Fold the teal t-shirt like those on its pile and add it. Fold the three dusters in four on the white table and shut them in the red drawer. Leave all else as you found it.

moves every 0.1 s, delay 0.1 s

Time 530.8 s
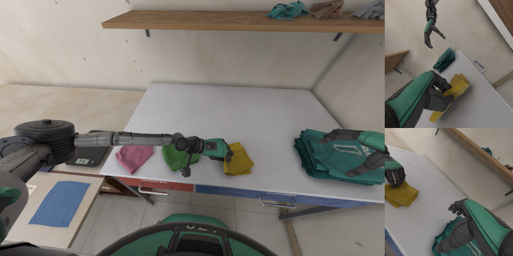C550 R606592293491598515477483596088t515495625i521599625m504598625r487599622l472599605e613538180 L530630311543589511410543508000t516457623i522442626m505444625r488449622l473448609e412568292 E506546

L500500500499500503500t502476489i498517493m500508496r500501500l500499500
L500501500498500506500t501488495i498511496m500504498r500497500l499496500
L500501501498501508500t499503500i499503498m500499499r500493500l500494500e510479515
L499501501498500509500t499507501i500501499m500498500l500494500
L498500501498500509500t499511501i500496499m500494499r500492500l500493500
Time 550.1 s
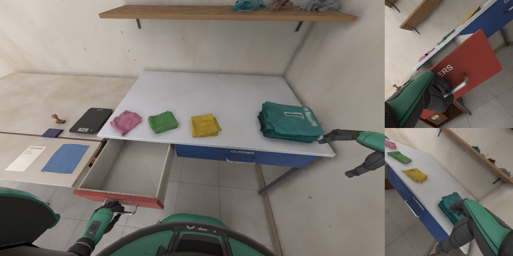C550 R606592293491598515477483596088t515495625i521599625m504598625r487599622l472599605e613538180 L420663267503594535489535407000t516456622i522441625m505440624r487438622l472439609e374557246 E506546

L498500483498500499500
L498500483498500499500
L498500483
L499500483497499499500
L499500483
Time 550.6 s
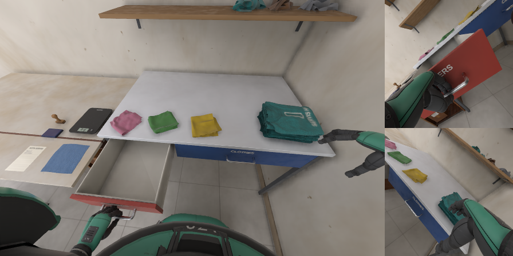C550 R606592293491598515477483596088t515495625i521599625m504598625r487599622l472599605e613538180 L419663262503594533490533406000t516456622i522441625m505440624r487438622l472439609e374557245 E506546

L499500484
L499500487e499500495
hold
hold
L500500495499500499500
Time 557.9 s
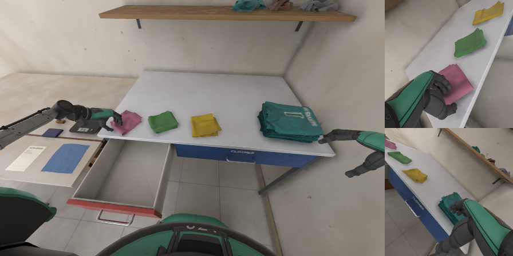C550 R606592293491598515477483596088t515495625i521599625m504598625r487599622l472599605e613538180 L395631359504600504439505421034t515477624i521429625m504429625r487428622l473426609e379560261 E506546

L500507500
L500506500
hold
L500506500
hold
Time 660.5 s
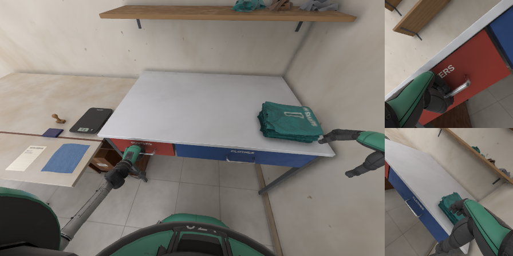C550 R606592293491598516477483596088t515495625i521599625m504598625r487599622l472599605e613538180 L427664340505587550491550414000t514460623i519451623m504451622r488444620l472444609e408600220 E506546

L501494504t502494498i501497500m500494502r500498501l500497500
L501494503t501504501i501491502m500491503r500497501l499496500
L501495501t501506502i501489503m500491503r500496501l500494500
L500496500t501505501i501492502m500492502
L500497498t501507500i500494501m500488502r500496500l501495500
L500498497t500502500i500499500m500492502r500499500l500499500
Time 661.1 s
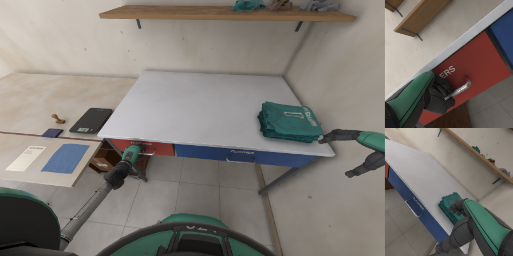C550 R606592293491598516477483596088t515495625i521599625m504598625r487599622l472599605e613538180 L427663339505586550491551414009t515466625i521441625m504444624r487440621l472438609e408600219 E506546

L500499496t500504500i500495500m500488501r500495500l500495500
L500499496t500501500i500498500m500492501r500497500l500497500
L499499496t500504500i500494500m500489500r500494500l500494500
L499499497t500502500i500498500m500493501r500498500l500498500
L500500497t500505500i500495500m500492500r500496500l500495500
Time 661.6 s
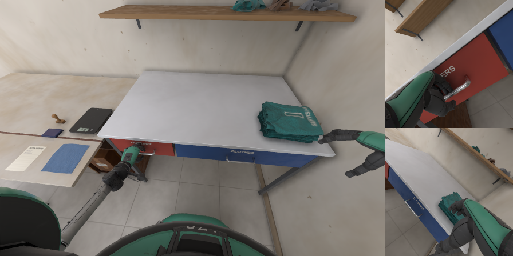C550 R606592293491598515477483596088t515495625i521599625m504598625r487599622l472599605e613538180 L427663337505586550491551414022t515471625i521436625m504432625r487435621l472433609e408599217 E506546

Lr500497500l500497500
L500500499
L500499500t500501500m500498500
L500496499
L500493497m500500501
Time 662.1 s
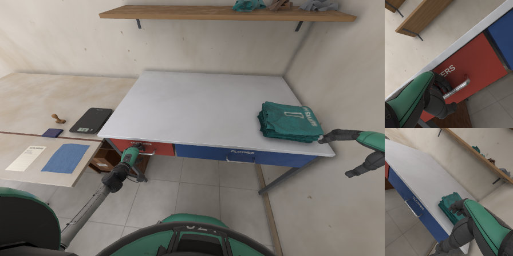C550 R606592293491598515477483596088t515495625i521599625m504598625r487599622l472599605e613538180 L427663336505586550491551414032t515476625i521431626m504426625r487430621l472429609e408599216 E506546

L499488494m500501501
L498484491m500504500
L498481489m500505500
L498481487t500502500i500497500m500501500r500498500l500497500
L497480485500501500500m500499500
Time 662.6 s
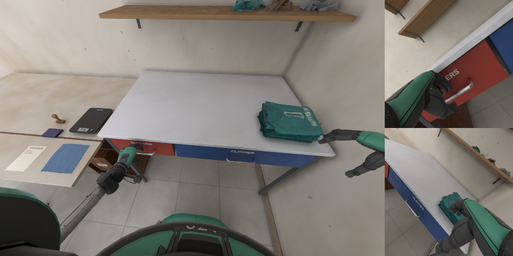C550 R606592293491598515477483596088t515495625i521599625m504598625r487599622l472599605e613538180 L426657333505586550491551414031t515476625i521431626m504429626r487430621l472428609e403594213 E506546

L496478484500502500500t500502500i500498500r500498500
L497477481500503500500t500504500i500497500m500497500r500496500l500497500
L496477479500503500500t500502500i500499500m500498500r500498500l500498500
L495478478500503500500t500505500i500496500m500496500r500495500l500495500
L495479479500504501500t500502500i500499500m500499500r500499500l500498500
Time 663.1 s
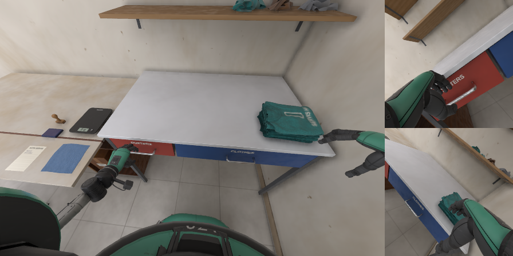C550 R606592293491598515477483596088t515495625i521599625m504598625r487599622l472599605e613538180 L425646324507586550488550415038t515480625i521427626m504426626r487426621l472424609e395584205 E506546

L495481480500504501500t500506500i500495500m500495500r500495500l500495500
L495482481500503500500t501501500i500499500m500499500r500499500l500499500
L494484481500503500500t501506500i500494500m500494500r500494500l501495500
L493485481500503500500t500501500i500498500m500499500r500499500l501499500
L492486482500503500500t500506500i500493500m500494500r500494500l500494500
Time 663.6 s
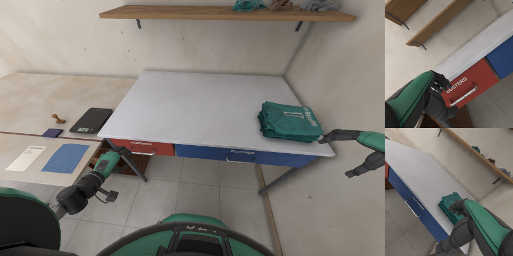C550 R606592293491598515477483596088t515495625i521599625m504598625r487599622l472599605e613538180 L423636314510586549482550415047t515484625i521422626m504422626r487421622l472419609e391572196 E506546

L493488484500503500500l500496500
L496493490t500504500
L498497496
hold
hold
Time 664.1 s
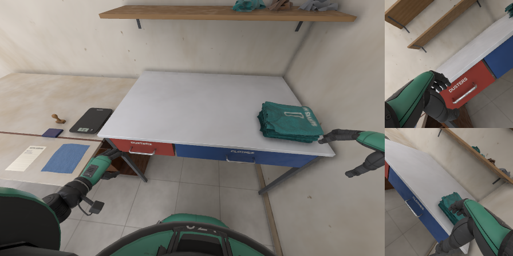C550 R606592293491598516477483596088t515495625i521599625m504598625r487599622l472599605e613538180 L421632307511586549479550416059t515490625i521416626m504416626r487416622l472413609e392566190 E506546

hold
hold
hold
hold
hold
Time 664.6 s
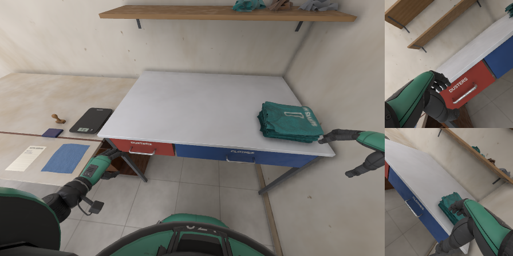C550 R606592293491598515477483596088t515495625i521599625m504598625r487599622l472599605e613538180 L421632307512586549479550416059t515490625i521416626m504416626r487416622l472413609e392566190 E506546

hold
L500500500
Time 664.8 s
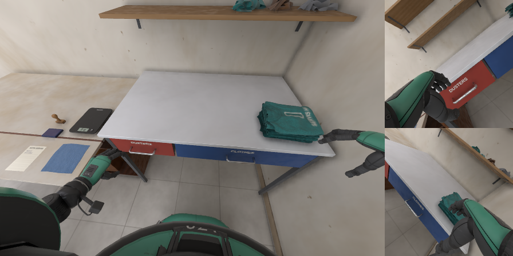C550 R606592293491598515477483596088t515495625i521599625m504598625r487599622l472599605e613538180 L421632307511586549479550416059t515490625i521416626m504416626r487416622l472413609e392566190 E506546

done
